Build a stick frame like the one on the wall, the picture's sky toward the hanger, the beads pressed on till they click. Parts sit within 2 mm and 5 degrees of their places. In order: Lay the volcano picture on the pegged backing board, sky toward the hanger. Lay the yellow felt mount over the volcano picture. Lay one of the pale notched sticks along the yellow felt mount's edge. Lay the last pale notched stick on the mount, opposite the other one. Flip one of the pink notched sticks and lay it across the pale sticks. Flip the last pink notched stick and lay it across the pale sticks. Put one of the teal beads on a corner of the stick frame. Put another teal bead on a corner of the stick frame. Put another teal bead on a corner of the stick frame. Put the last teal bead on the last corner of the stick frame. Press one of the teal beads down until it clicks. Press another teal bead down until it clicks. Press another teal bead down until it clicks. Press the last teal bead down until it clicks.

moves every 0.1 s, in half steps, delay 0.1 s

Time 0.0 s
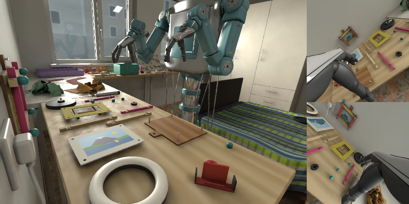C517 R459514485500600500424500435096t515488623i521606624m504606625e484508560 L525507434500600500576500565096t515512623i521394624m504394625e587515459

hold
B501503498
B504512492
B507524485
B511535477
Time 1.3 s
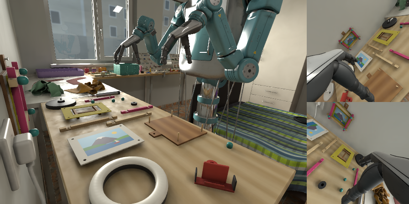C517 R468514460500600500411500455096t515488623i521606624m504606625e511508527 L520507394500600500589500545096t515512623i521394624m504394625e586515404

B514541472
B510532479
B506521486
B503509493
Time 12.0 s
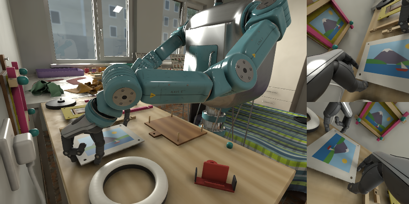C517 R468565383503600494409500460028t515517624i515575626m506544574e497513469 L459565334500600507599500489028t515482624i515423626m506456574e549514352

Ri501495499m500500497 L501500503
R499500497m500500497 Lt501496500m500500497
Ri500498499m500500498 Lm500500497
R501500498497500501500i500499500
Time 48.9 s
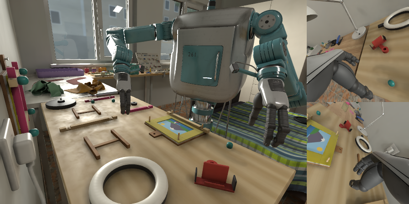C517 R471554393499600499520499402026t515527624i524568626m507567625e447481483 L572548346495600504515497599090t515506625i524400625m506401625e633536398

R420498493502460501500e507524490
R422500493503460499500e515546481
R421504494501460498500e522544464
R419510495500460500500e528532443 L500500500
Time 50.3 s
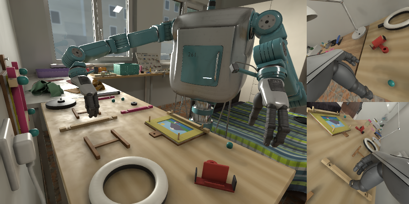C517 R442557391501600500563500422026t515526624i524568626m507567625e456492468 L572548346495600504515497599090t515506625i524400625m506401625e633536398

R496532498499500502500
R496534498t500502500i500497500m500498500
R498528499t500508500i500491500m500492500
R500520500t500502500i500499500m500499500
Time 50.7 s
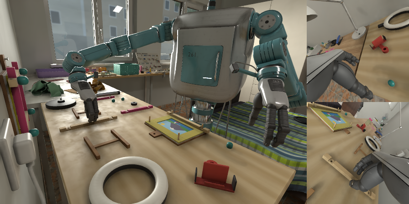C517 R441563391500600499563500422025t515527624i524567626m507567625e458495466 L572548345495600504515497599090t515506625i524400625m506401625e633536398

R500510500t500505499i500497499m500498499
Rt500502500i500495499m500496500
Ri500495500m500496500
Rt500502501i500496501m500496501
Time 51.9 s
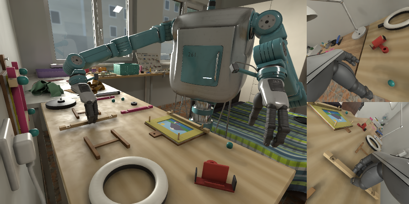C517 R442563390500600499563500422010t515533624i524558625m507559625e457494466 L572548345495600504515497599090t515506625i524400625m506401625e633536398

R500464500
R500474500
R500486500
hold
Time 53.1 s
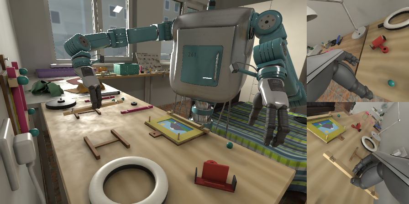C517 R451548389500598520547517413011t515534624i523559625m507559625e454483466 L572548346495600504515497599090t515506625i524400625m506401625e633537398

R578500481538550509500
R577500482533554515500
R577500482526556519500e528462456
R579500483518558521500
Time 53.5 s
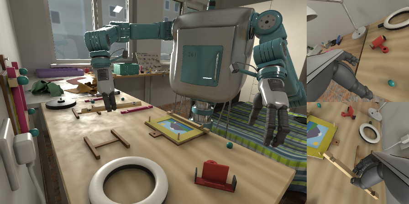C517 R468548386503591542510542410010t515534624i523559625m507559625e459477457 L572548345495600504515497599090t515506625i524400625m506401625e633537398

R581500484510558524500
R580500486502558526500
R580498486493558526500
R579498488484556526500
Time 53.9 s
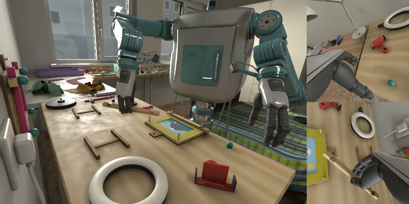C517 R484548383504590543465542416010t515534624i523559625m507559625e467470448 L572548345495600504515497599090t515506625i524400625m506401625e633537398

R581498489476554524500e541476465
R580498490469552520500e543480466
R576498493465546515500e541488470
R569502494462542512500e540500472
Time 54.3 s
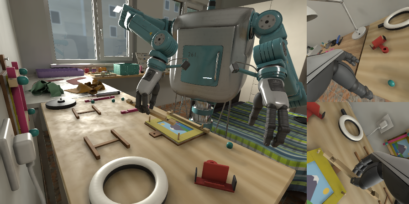C517 R501548380502597522432518429010t515534624i523559625m507559625e476466441 L572548345495600504515497599090t515506625i524400625m506401625e633536398

R557514494464534508500
R545526497472524506500e527536483
R526532498484514500500e513550493
R509530500494506499500e499548502
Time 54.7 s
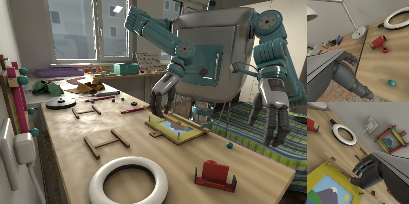C517 R510552379500600503420502440010t515534624i523559625m507559625e481470437 L572548345495600504515497599090t515506625i524400625m506401625e633536398

R500520500e496530503
hold
hold
hold
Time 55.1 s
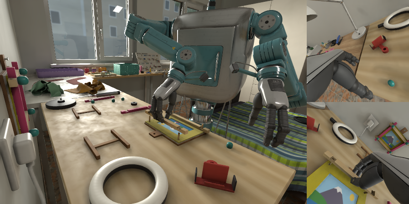C517 R510555379500600502419501441010t515534624i523559625m507559625e481476438 L572548346495600504515497599090t515506625i524400625m506401625e633537398

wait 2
R498504499
R496508500500502500500
R496512500
R498512499
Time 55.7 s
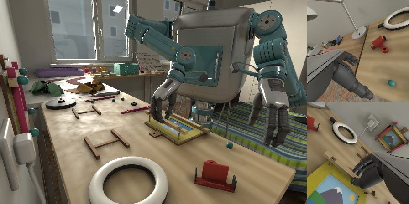C517 R510556379500600502419501442010t515534624i523559625m507559625e481477438 L572548346495600504515497599090t515506625i524400625m506401625e633537398

R502512501
R502512501
R500512500
R500512500e501516503
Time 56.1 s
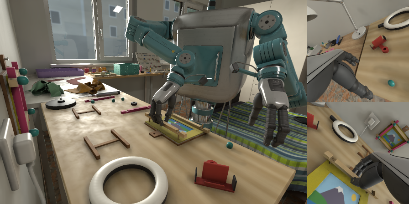C517 R510559379500600502419501442010t515534624i523559625m507559625e481479438 L572548346495600504515497599090t515506625i524400625m506401625e633537398

R500510500t501507498m499498499e500522504
R500512500e496522507
R500512500e501518503
R500512500
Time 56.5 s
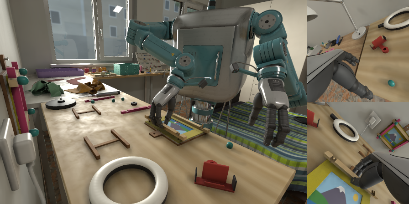C517 R510561379500600502419501442010t515534624i523559625m506559625e481483439 L572548346495600504515497599090t515506625i524400625m506401625e633536398

R500508500
hold
hold
hold
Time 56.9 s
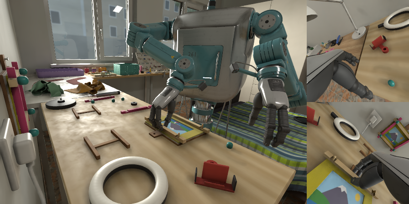C517 R510563379500600502419501442010t515534624i523559625m506559625e481484439 L572548345495600504515497599090t515506625i524400625m506401625e633536398

R500500500t500504499i500498500m500498500 L487494507501508507500t500497500i500504500m501504500
Rt500501500i500499500m500499500 L473486517503516515500t500491500i500510500m501509500
R500502500t500499500i500501500m500501500 L454476527506528526500t500489500i500512500m500512500
Rt500499500 L439470538508538536500t500490500i500512500m500512500
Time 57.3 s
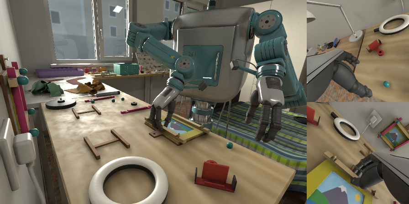C517 R510563379500600502419501442012t515533624i524560626m506560626e481484439 L566545349485599507526497596073t515498625i524410625m507409625e633537399

R500498500t500498500i500502500m500502500 L430466542510542544500t500490500i500512500m500512500
R500492500t500497500i500503500m500503500 L425464544515540549500t500490500i500512500m500512500
R498476499t500495500i500505500m500505500 L426464542519532553500t500491500i500512500m500512500
R495462504504496497500t500499500i500502500m500502500 L426466540523526555500t500491500i500511500m500511500
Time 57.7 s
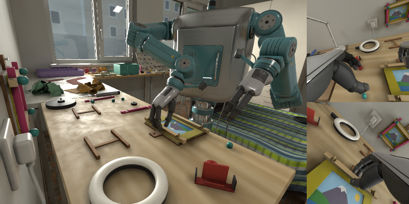C517 R510561378501600502419501442019t515529624i524563626m506563625e481483439 L550537358457587524552502585046t515486625i524425625m506424625e630539403

R482458522516484488500t500497500i500504500m500504500 L431470540527520555500t500491500i500505500m500505500
R466464538527470478500 L433474537532516555500t500500499i500501500m500501500
R454480552530460469500 L433476537536510556500t500497499i500503499m500503499e471516537
R453494559528454465500 L436476536540506553500t500498500i500502500m500502500e491510525
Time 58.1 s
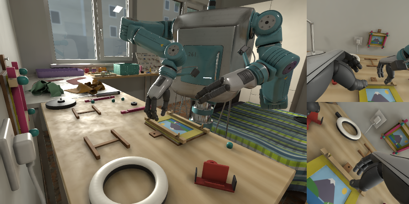C517 R504554386512598518433522429025t515527624i524567626m506567625e468477447 L534530367432556547561507579035t515481624i524431625m507430625e623543410

R454500561518448466500 L438478535542504549500t500495500i500501500e496506520
R454500561508442468500 L442480532542502545500t500496500e495504518
R454500564497440471500 L447484531537500538500t500496500i500502500m500502500e498504512
R454502564488440476500 L457486525531500530500t500498500i501500500m500500499e502502505
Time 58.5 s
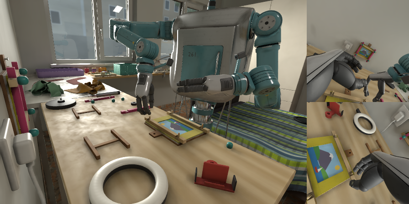C517 R496553398523592532467538414026t515527624i524567626m506567625e457476460 L523525374422520559561504579029t515476624i524432625m507432625e622544413

R456500565480440482500 L470490518523500521500i500499500m500499500e501500503
R456500565474440489500 L480494512515500515500i500499500m500499500e498500504
R459500564471440496500 L490496506
R462500563468442501500
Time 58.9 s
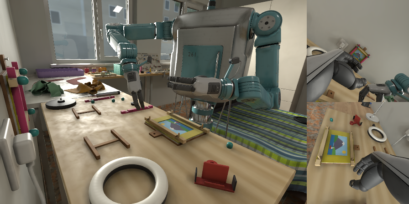C517 R486553413519595525516522404026t515527624i524567626m506567625e446479487 L517522377420500560560500580028t515474624i524432625m507432625e622544414

R464500563467444507500 L500500500
R466502559468448513500
R471504550472456514500
R477508540477464513500
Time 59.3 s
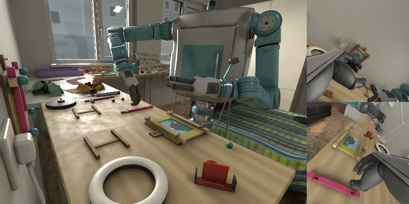C517 R478554424506600507549503413026t515527624i524567626m506567625e444480506 L517522378420500560560501580028t515474624i524432625m507432625e622544414

R484516526485476510500
R492522514493488505500
R497518505496494503500
hold
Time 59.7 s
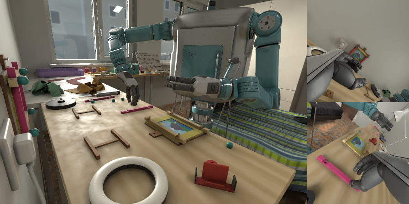C517 R476557428501600500559499419026t515527624i524567626m506567625e445481510 L517522377420500560560501580028t515474624i524432625m507432625e622544414

R500500500500500500500
hold
R500502500
R500510500
R498522499502500501500
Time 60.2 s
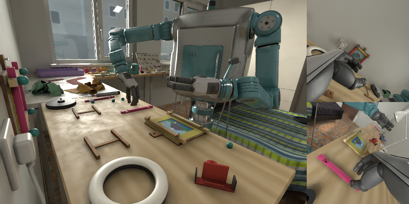C517 R476557428501600500559499419026t515527624i524567626m506567625e445481510 L517522377420500560560501580028t515474624i524432625m507432625e622544414

R498532499e500506484
R498534499t501503500i500497500m500497500
R498528499t501505500i500494500m500491500
R500520500t500505500m500495500
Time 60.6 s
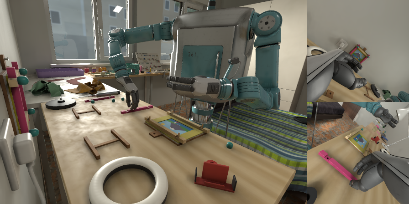C517 R475563428500600500559500419024t515527624i524566626m506567625e445483508 L517522377420500560560501580028t515474624i524432625m507432625e622544414

R500510500t500504500i500494500m500494500
Rt500504500i500495500m500496500
Rt500504500
Rt500502499i500498499m500499499
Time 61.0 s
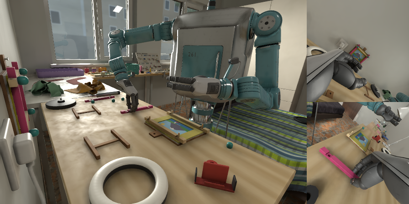C517 R475566428500600500559500419012t515532625i524559626m506559626e445484507 L517522377420500560560501580028t515474624i524432625m507432625e622544414

Rt501506498i499497498m500498498
Rt501508497i499496498m500497498
Ri499497499
R500498500i500496499m500496499
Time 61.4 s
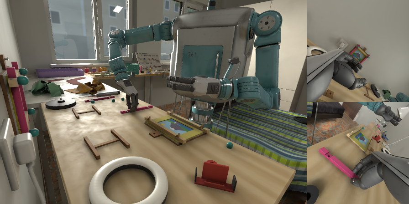C517 R475566428500600500559500419010t515533624i524558625m506559625e445484507 L517522377420500560560501580028t515474624i524432625m507432625e622544414

R500490500
R500478500
R500466500
R500458500
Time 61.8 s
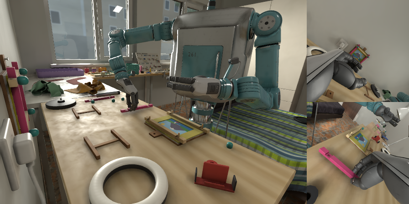C517 R475563428500600500559500419010t515533624i524558625m507558625e445482509 L517522377420500560560501580028t515474624i524432625m507432625e622544414

R500464500
R500474500
R501486498
hold
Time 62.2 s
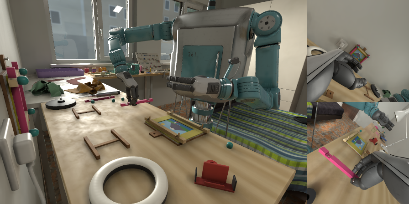C517 R475556428500600500559500419010t515533624i524558625m507558625e445480510 L517522377420500560560501580028t515474624i524432625m507432625e622544414

hold
hold
R506484494500504496500
R513466480499510488500
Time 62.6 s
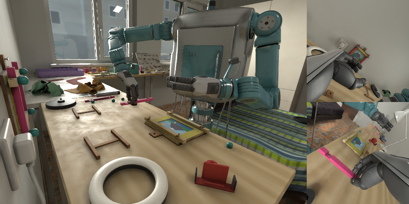C517 R476555427501600500558499418010t515533624i524558625m507558625e445480510 L517522377420500560560501580028t515474624i524432625m507432625e622544414

R529456454497522476500
R545458433496534461500e498502465
R550464427494538452500e499510463
R547468430493540449500
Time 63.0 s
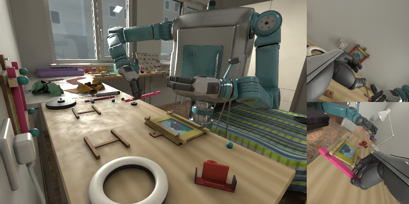C517 R485546415526597495538485409010t515533624i524558625m507558625e444480504 L517522377420500560560501580028t515474624i524432625m507432625e622544414

R539474439492540446500
R534476448493538444500
R531480455493536444500
R529484459492534443500
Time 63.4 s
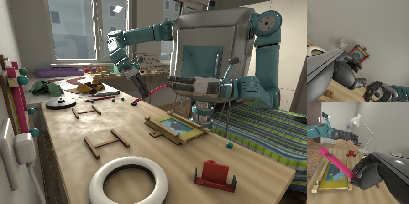C517 R494540403558579480503473404010t515533624i524558625m507558625e446488502 L517522377420500560560501580028t515474624i524432625m507432625e622544414

R527488462493532442500
R525490466495532441500
R524488468495530441500
R524490468495530441500
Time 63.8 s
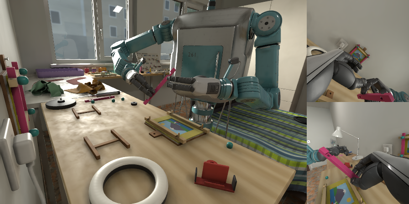C517 R500536395579548461469476408010t515533624i524558625m507558625e452505503 L517522377420500560560501580028t515474624i524432625m507432625e622544414

R525492470495528441500
R524494472497524442500
R519494476498520449500
R518496480498518458500
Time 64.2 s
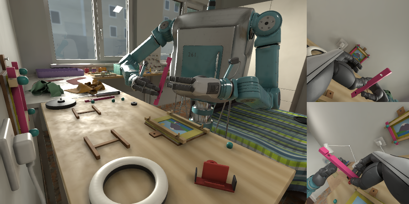C517 R505533388583513446447492416010t515533624i524558625m507558625e465522504 L517522377420500560560501580028t515474624i524432625m507432625e622544414

R515496485497512471500
R510498490499508481500
R505498496498504490500
hold
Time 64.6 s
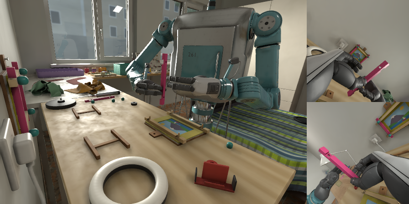C517 R507532386580500441441500420010t515533624i524558625m507558625e472529504 L517522377420500560560501580028t515474624i524432625m507432625e622544414

hold
hold
L493500510501496498500e504500505
L485500519501494498500e506500506
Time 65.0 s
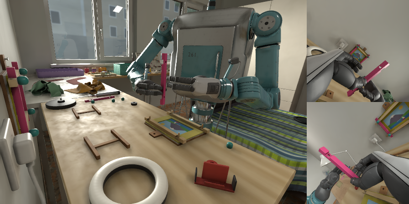C517 R507532386580499441441500420010t515533624i524558625m507558625e472530504 L516522378420500560560500580028t515474624i524432625m507432625e622544414

L480500525500494500500e505500503
L476502524500496500500t500497500i500502500m500503500e497502505
L478502520499496497500t500492500i500508500m500508500e494500503
L484500514t500496500i500505500m500503500e495500497
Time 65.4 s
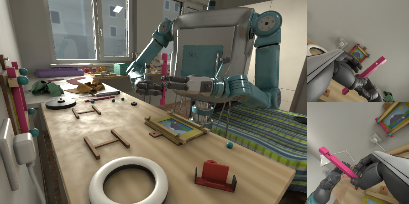C517 R507532386580500441441500420010t515533624i524558625m507558625e472529504 L512522383418501557557500582022t515472624i524434625m507435625e622544415

L492500507500500500500t500495499m500502499
L497500501t500499500i500502500m500502500
Lt500497500i500505500m500504500
hold
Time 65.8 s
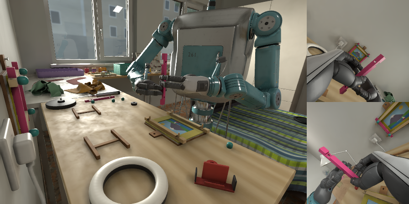C517 R507532386580500441441500420010t515533624i524558625m507558625e472530504 L511522384418501557557500582014t515468624i524439625m507438625e622544414

Lt500496500i500504500m500505500
Lt500498500i500501500m500501500
Lt500494498i499503499m500501499
Lt500492497i499503498m500502498
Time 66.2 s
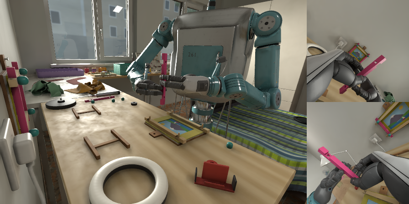C517 R507532386580500441441500420010t515533624i524558625m507558625e472530504 L511522384418501557557500582011t515467625i524441626m507440625e622544414

Lt501491497i499505498m499504498
Lt501492498
hold
Lm500504499
Rt501505499i499497499
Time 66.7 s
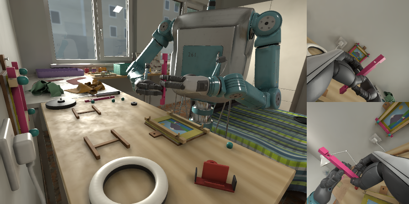C517 R507532386580500441441500420010t515533624i524558625m507558625e472530504 L511522384418501557557500582010t515466624i524441625m506441625e622544414

Rt500502500i500499500m500499500
R497500501t500499500i500501500m500501500
Rt500499500i500502500m500502500
R500500500t500498500i500502500m500502500
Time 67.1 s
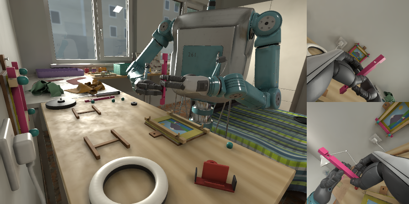C517 R507532386580500441441500420013t515532624i524559625m507559626e472530505 L511522384418501557557500582010t515466624i524441625m506441625e622544414

R503500499t500498500i500503500m500503500
R500500500t500495500i500507500m500507500
R485500510
R468500526501500503500
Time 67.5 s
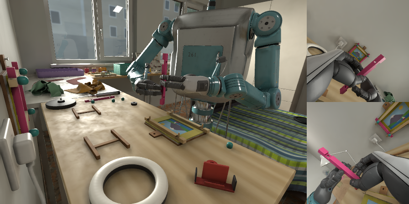C517 R506532386581500441441500419021t515528624i524564625m507565626e472530504 L511522384418501557557500582010t515466624i524441625m506441625e622544414

R447504549499496515500t500499500 L498504504493506501500
R430506567496492529500 L499510506482514500500
R427512577494488545500 L499518511471524498500
R433514580493486555500 L497522514462532498500
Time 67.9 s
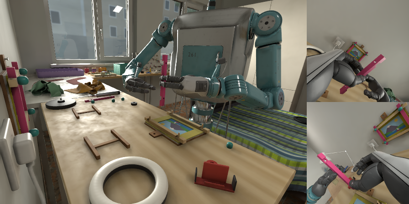C517 R493534399582514444446487417026t515526624i524567625m507567626e468524517 L510524385423508564564509576010t515466624i524441625m506441625e623543409

R436514582494482558500 L497524514455536499500
R438514582496480559500e474448552 L499524515453538500500
R437514580498478560500 L498524517450540500500
R437514580498478558500 L497522519451540499500
